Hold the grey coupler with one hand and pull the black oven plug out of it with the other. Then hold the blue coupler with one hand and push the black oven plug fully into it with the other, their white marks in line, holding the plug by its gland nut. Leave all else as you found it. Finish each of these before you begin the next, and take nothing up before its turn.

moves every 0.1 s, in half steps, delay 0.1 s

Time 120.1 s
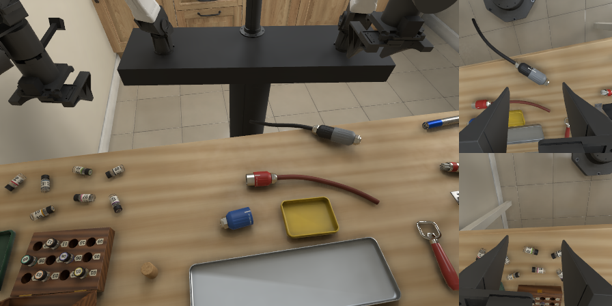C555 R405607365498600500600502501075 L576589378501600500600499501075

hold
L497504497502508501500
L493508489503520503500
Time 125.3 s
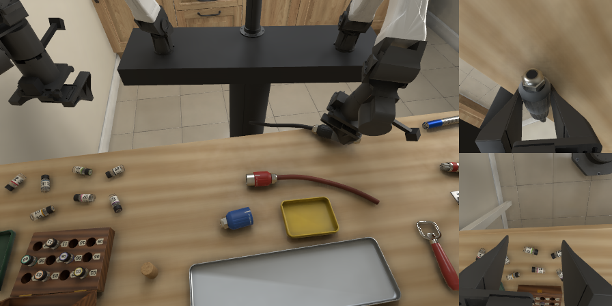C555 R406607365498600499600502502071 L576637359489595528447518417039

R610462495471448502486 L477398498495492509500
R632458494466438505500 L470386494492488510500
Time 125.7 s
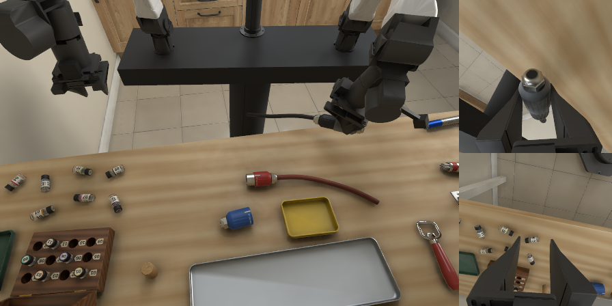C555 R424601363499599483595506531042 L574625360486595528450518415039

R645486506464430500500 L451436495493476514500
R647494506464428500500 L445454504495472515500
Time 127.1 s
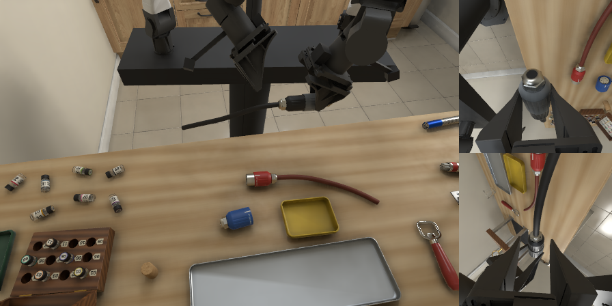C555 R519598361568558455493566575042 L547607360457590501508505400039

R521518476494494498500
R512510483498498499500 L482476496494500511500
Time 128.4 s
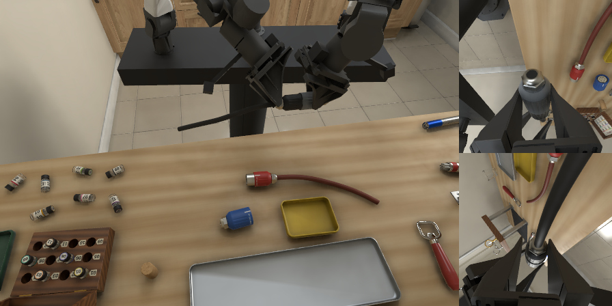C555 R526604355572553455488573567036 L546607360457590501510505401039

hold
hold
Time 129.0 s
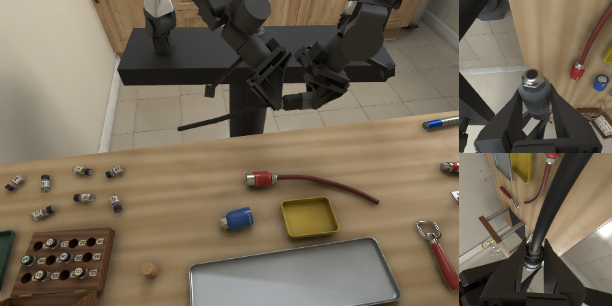C555 R526605355571554455488573567023 L546607360457590501510506401039

hold
hold
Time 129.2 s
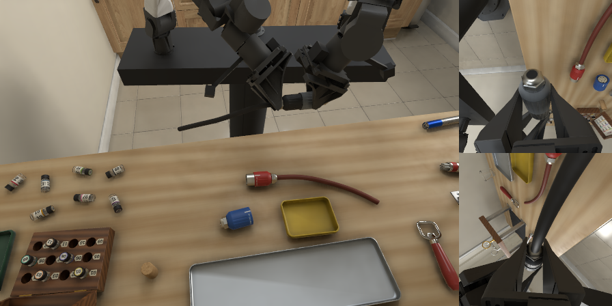C555 R524606354569555454488572568023 L548607360459591501512506401039

hold
R485504484499506504500 L504482501497498503500
R460518475500514511500 L527488508500494494500
R423536466504528523500 L560494522508490477500
R382556457506542536500 L599500538514486461500
R337572452508556550500 L636502553522482446500
R293586449510568561500 L673502569530480430500
R262596448512578572500 L700500581536478419500
R235602451514586579500 L722496593539476410500
R220606452514590586500 L733494601544476403500
R206608453514592590500 L746492608546476397500
R193610455515596595500 L757490614549476394500
R180614457516600597500 L767486620551476389500
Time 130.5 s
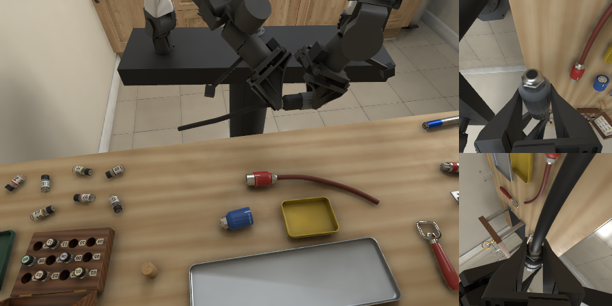C555 R524606354568556453488572568023 L548607360460592501512506401039

R175614459515602601500 L772484624553476387500
R203600474514590592500 L732478622551480406500
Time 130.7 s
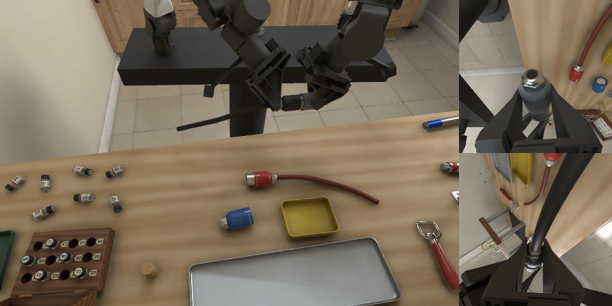C555 R519608352563559450488571569023 L554608360468595500515506401039

R355544512 L606470572528498451500
hold
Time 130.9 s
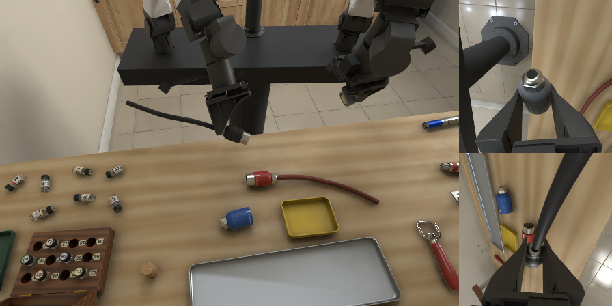C555 R483622349517579440493561579023 L582608373502598519530517406039

hold
L504486508
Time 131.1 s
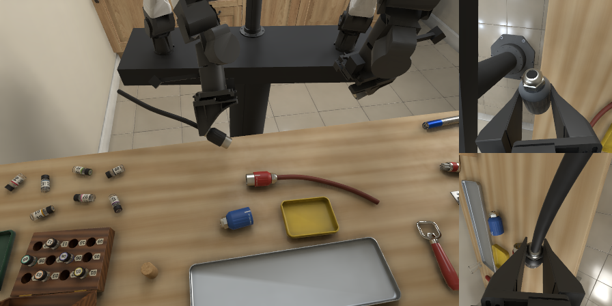C555 R482622349514579441492561579023 L583607375506597522529519406039

R498492495496502505500
hold
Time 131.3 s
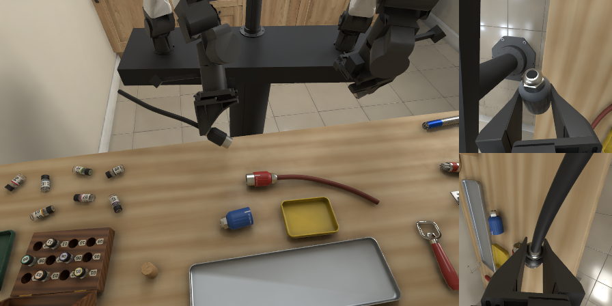C555 R482622350514579441492561579023 L583607375507597522529519406039

hold
hold
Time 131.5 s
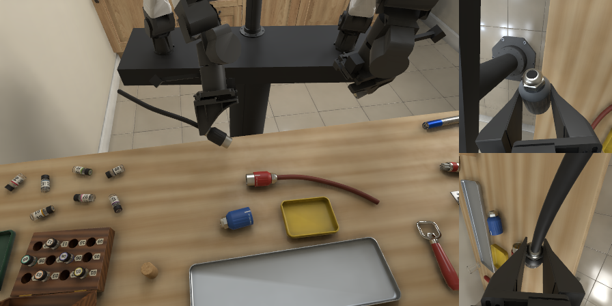C555 R482622350514580441491560579023 L583607375507597522529519406039

R500474487498496493500 L498514493502512511500
R502462482504492482500 L493542478505528527500
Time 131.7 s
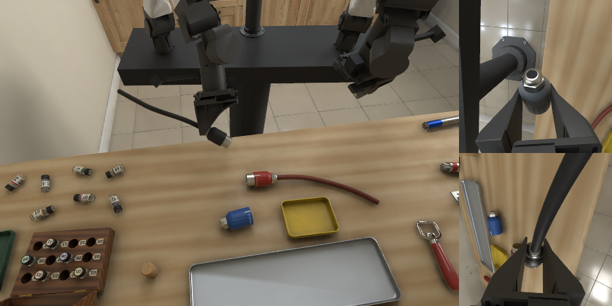C555 R482622350514580441492560580023 L583607375507597522529519406039

R502450482512486472500 L484568456505548544500
R499442480516482468500 L479582441504560555500
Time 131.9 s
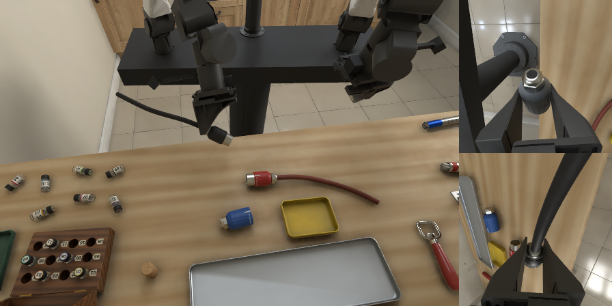C555 R482622350521582447492556583023 L582611372498597522516522404039

R496446482520480467500 L476590438504568561500
R495456483525480466500 L474590444502566560500
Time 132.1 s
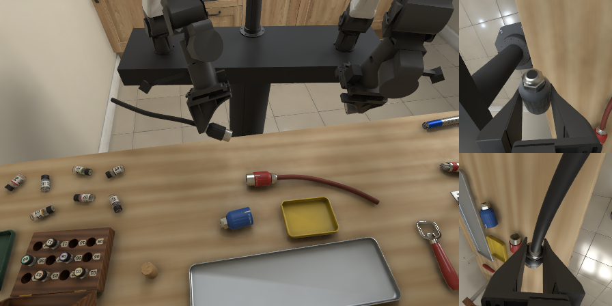C555 R481619350532584456493549587023 L580619367485596526491525404039

R495456485526480465500 L480584461502550547500
R494458487526480465500 L488576481502530530500
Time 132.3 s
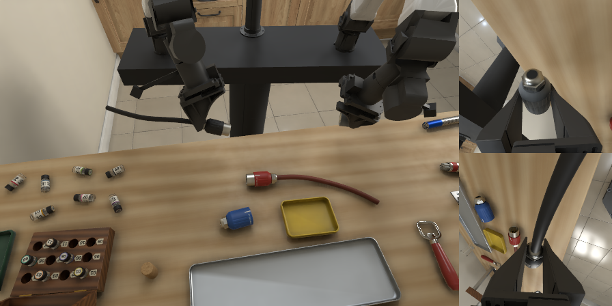C555 R480616350543584467492540591023 L577627362474591532467523408039

R495464490524482468500 L495560492501514515500
R496472492523484472500 L498544495
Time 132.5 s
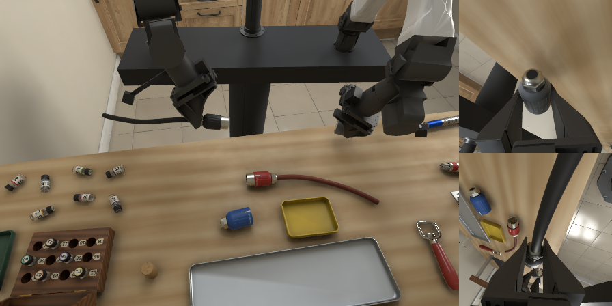C555 R480613350554581477491533594023 L576634361470589535458520412039

R497478490513488481500 L499534502
R500482489504494489500 L500530506
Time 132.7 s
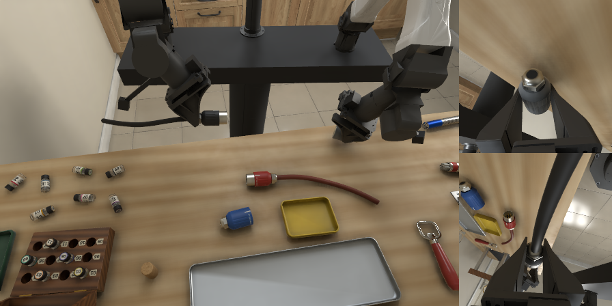C555 R479612350561578487489525596023 L576636360469589534456518412039

L499526508
L500522506
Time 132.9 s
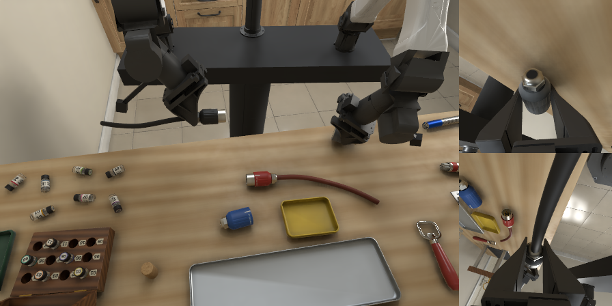C555 R479611350562577489488524596023 L576639360470589534456519412039

hold
L501512504504500501519
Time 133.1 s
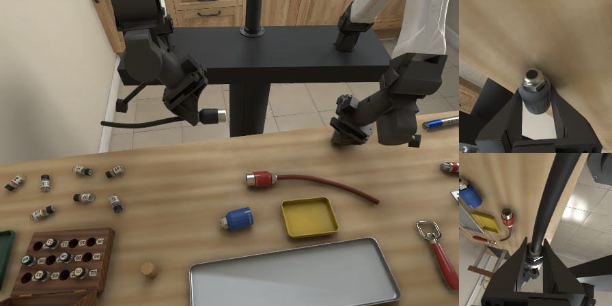C555 R479611350563577489488524596023 L576639360469589534456519412039

hold
hold
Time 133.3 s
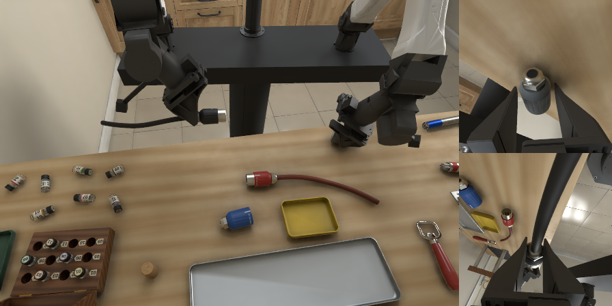C555 R479611350563577489488524596023 L576640360470589535456519412058

L499508502
hold
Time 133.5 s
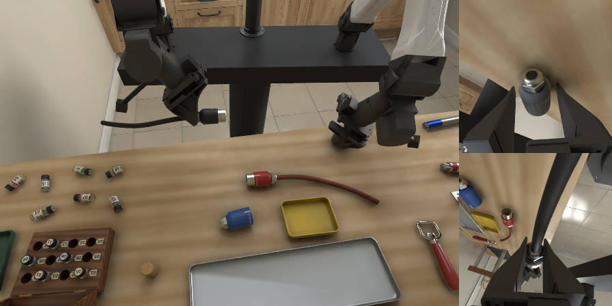C555 R479611350563577489488524596023 L576640361470589535456520412058

hold
hold
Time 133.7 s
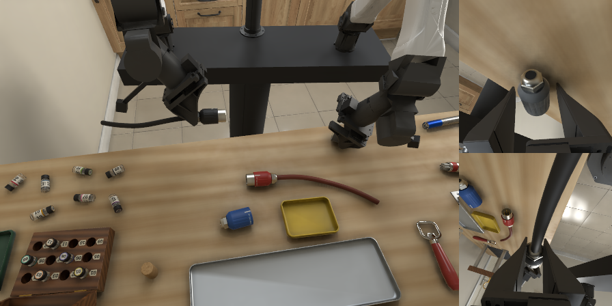C555 R479611350563577489488524596023 L576640360470589535456520412058

L499484496497500501500
L496458488495500502500
L490428486
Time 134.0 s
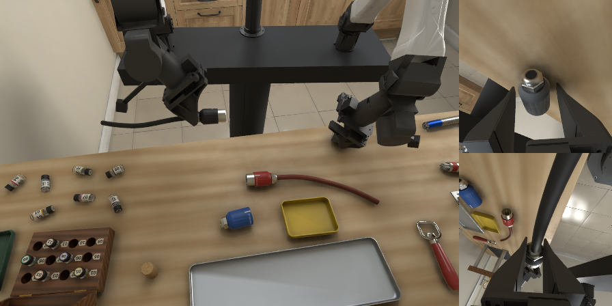C555 R479611350563577489488524596023 L576639361470589535456520412058

L478410479490496505500
L453412460482488508500
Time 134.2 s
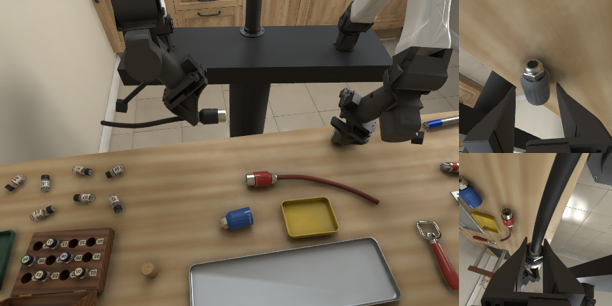C555 R479611350563577489488524596023 L575632360469589534457519412058

L426430441477480511500
L402456429477474515500
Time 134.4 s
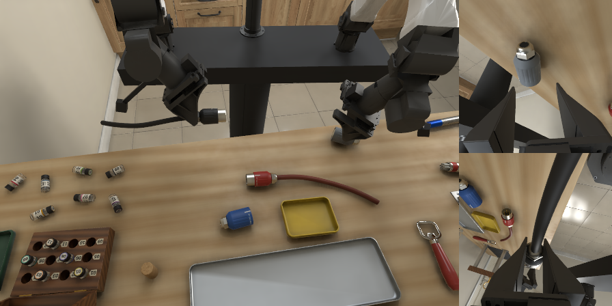C555 R479611350563577489488524596023 L571627356466590529460514409058

L389478424479470516500
L383482417477468517500
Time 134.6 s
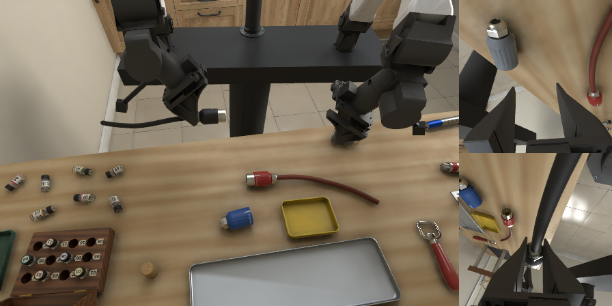C555 R479611350563577489488524596023 L562624350460590519467506406058

L383486413475468516500
L385492412473466516500
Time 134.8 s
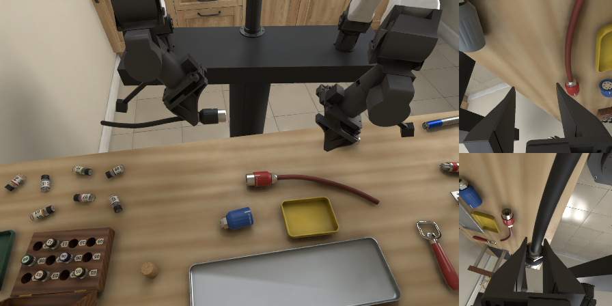C555 R479611350563577489488524596023 L552622342454589507478496403058

L385502412473464516500
L384510409470464517500
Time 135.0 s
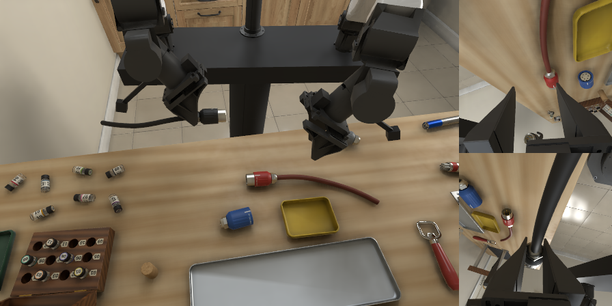C555 R479611350563577489488524596023 L542621334450586494489487401058

L386512410470464519500
L387512412470464519500
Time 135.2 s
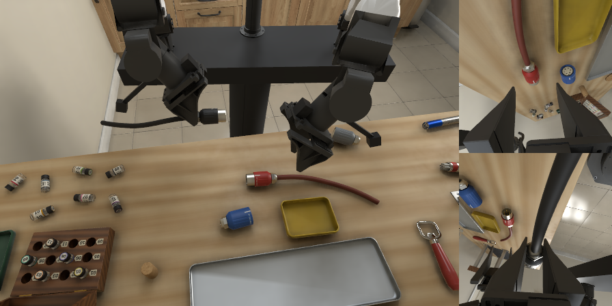C555 R479611350563577489488524596023 L531622326447582480502477403058

L390514416472466518500
L404522429478474513500
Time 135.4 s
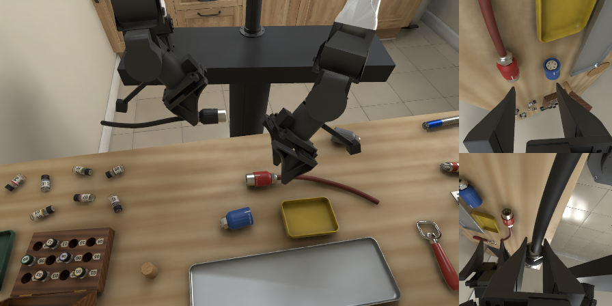C555 R479611350563577489488524596023 L522623318445576466514469406058

L425530448487482508500
L453534470
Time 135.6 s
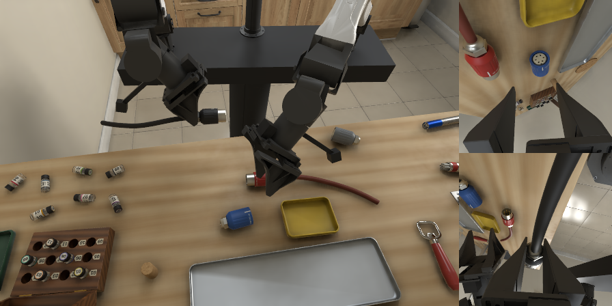C555 R479611350563577489488524596023 L513624312445572457523464410058

L474532484
L485522495
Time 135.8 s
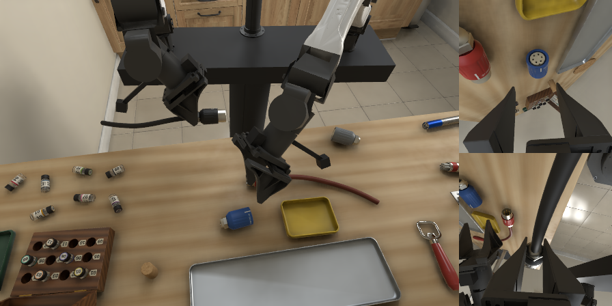C555 R479611350563577489488524596023 L510627310446571455525463411058

L491514495500498500500
hold
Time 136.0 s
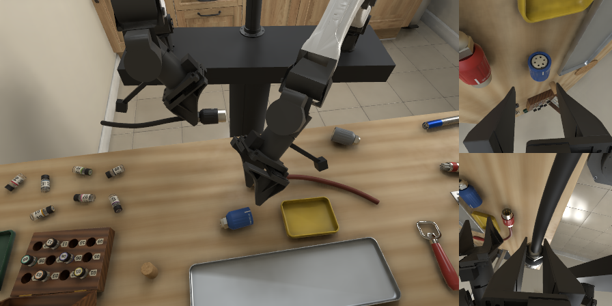C555 R479611350563577489488524596023 L509628310446571455525463411058

hold
L498516487500500500500
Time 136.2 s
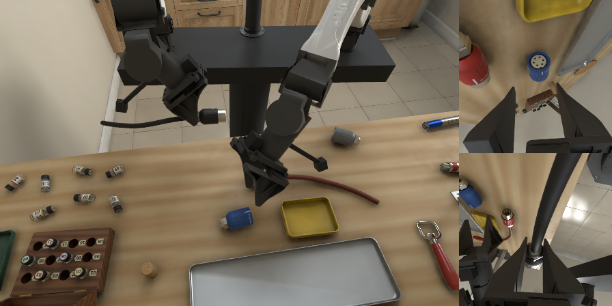C555 R479611350563577489488524596023 L509628310446571455525463411058

L501528475498502499497
L493542468498504499500
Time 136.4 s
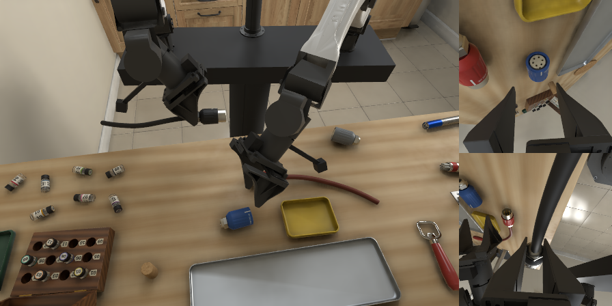C555 R479611350563577489488524596023 L509629308446571454526462411058

L488552464498504499497
L480552467
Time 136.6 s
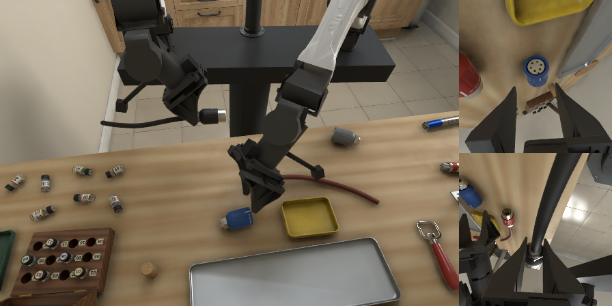C555 R479611350563577489488524596023 L508632305445570455524461411052

L476548479
L482536485503500499500
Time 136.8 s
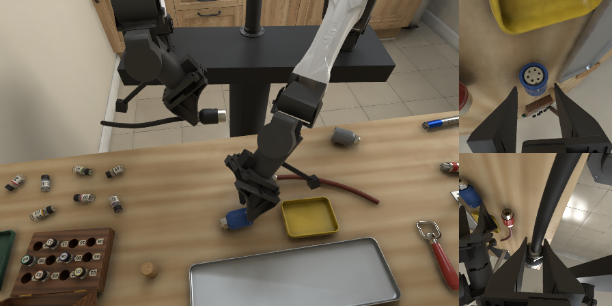C555 R479611350563577489488524596023 L505636303445570455524461411052

L486530493
L488520498
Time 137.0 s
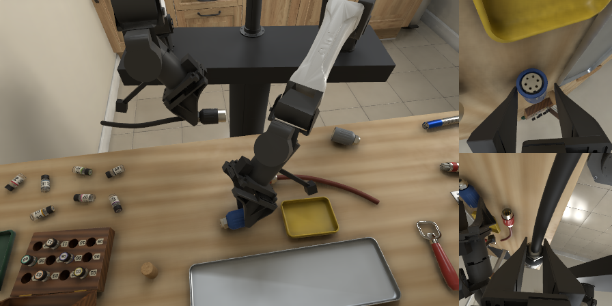C555 R479611350563577489488524596023 L504638301445570455524461411052

L490518503503500499460
L494518504503500499460
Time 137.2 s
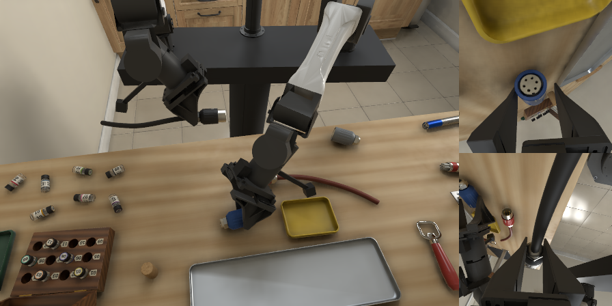C555 R479611350563577489488524596023 L503639300445570455524461411052

L496518505503500499460
L496516505503500499490
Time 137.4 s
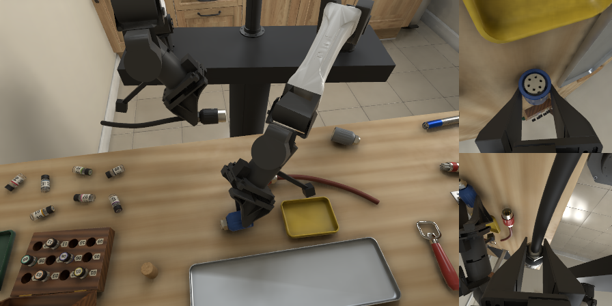C555 R479611350563577489488524596023 L503639300445570455523461411039

L496516505503500499490
L498516506503500499490
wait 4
L506474500497500501500
L518432498492500505500
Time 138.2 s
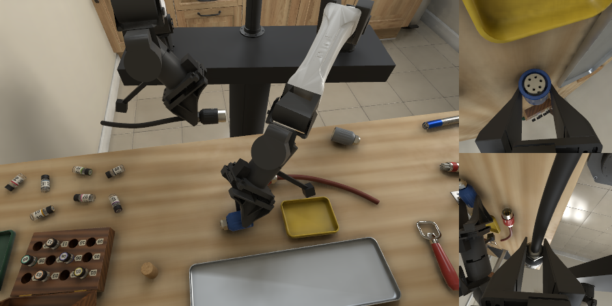C555 R479611350563577489488524596023 L503638300445570455524461411039

L528404512
L536384519494498504500
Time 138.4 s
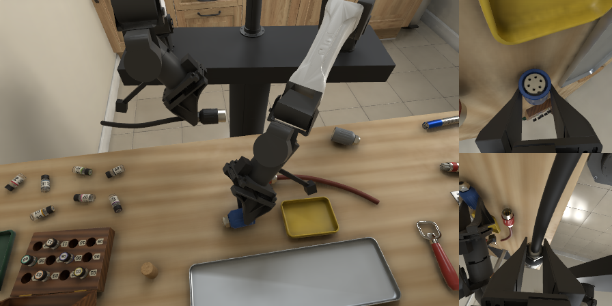C555 R479611350563577489488524596023 L505637302445570455524461411039

L535380526502482507500
L534390536514462509500
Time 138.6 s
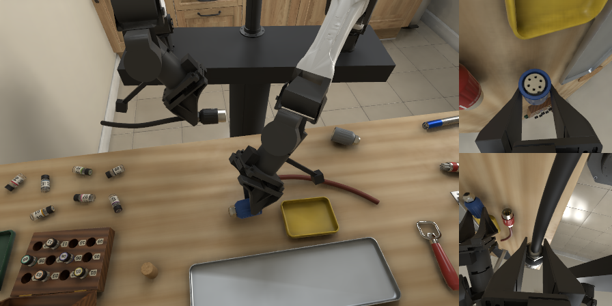C555 R479611350563577489488524596023 L509631305446571456524463410039

L536406541526436511500
L539426544534416512500
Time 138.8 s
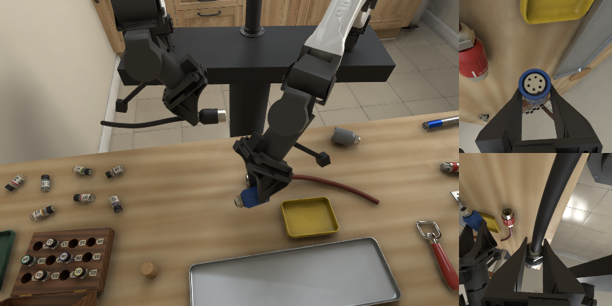C555 R479611350563577489488524596023 L512624309451574454538470412039

L541454557536404511500
L539474567535402508500
